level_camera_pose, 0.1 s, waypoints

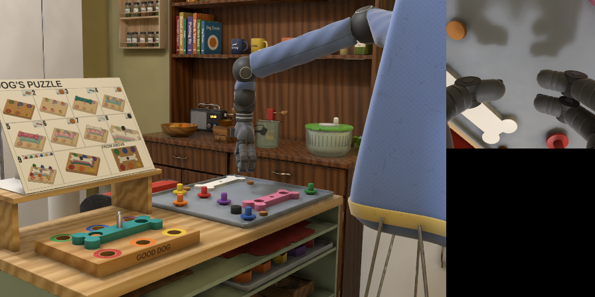R 76 383 1933, 0 100 -1, 20 -1 -98, 32, tips 0 -28 158, 15 26 160, -15 26 160. Base. Camera 1338, 0 15 99, 100 -1 0
R519596733500600499520499402032t500500500i500500500m500500500 B500500500

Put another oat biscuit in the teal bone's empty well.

R521596741500600501522501402031
